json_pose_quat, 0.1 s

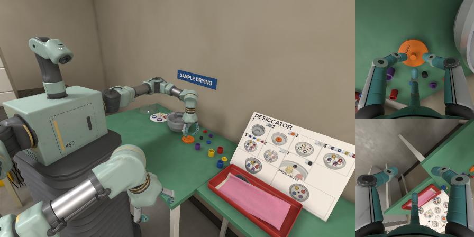R 489 -30 136, -1 39 -92, 0 92 39, 80, tips 0 -48 147, 41 24 147, -42 24 147. L 341 540 51, 0 0 -100, -76 65 0, 38, tips 0 27 146, 23 -14 146, -23 -13 146. Base. Camera 725 -332 616, -42 79 -44, 87 48 3
{"right": {"position": [0.489, -0.030, 0.136], "rotation": [0.003, 0.003, -0.980, -0.200], "gripper": 0.080, "thumb": [0.000, -0.048, 0.147], "index": [0.041, 0.024, 0.147], "middle": [-0.042, 0.024, 0.147]}, "left": {"position": [0.341, 0.540, 0.051], "rotation": [0.001, 0.418, -0.909, 0.000], "gripper": 0.038, "thumb": [0.000, 0.027, 0.146], "index": [0.023, -0.014, 0.146], "middle": [-0.023, -0.013, 0.146]}, "base": [0.000, 0.000, 0.000]}

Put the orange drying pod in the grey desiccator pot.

{"right": {"thumb": [0.000, -0.049, 0.147], "index": [0.042, 0.024, 0.147]}, "left": {"position": [0.341, 0.540, 0.049], "gripper": 0.031, "thumb": [0.000, 0.023, 0.146], "index": [0.020, -0.012, 0.146], "middle": [-0.020, -0.011, 0.146]}}
